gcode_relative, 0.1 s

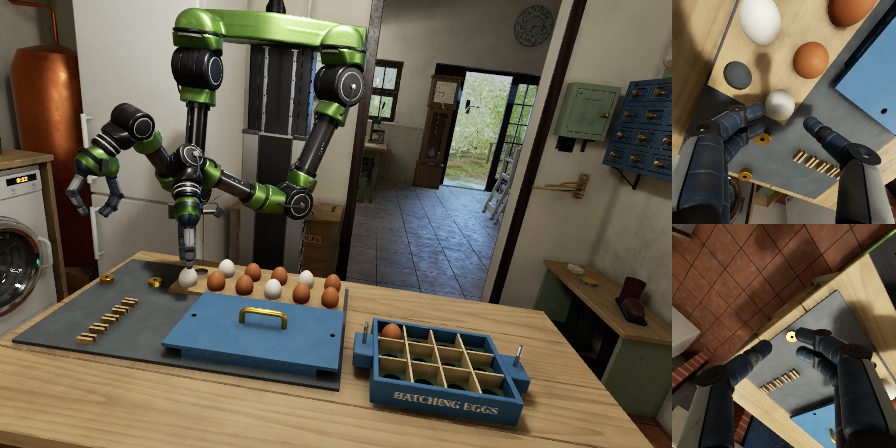R 467 -304 180, 11 -8 -99, -82 56 -14, 25, tips 0 -22 145, 12 20 146, -12 20 146. L 474 -65 93, 6 3 -100, 86 50 7, 42, tips 0 30 146, 12 -29 147, -12 -29 147. Base. Camera 1275 336 501, -95 -6 -32, -10 99 12

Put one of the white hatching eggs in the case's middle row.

T1 G91 G1 X0.0 Y0.0 Z0.0 A0.0 B0.0 C0.0 S25.3
T2 G91 G1 X0.6 Y-0.5 Z-7.2 A0.0 B0.0 C0.0 S41.8
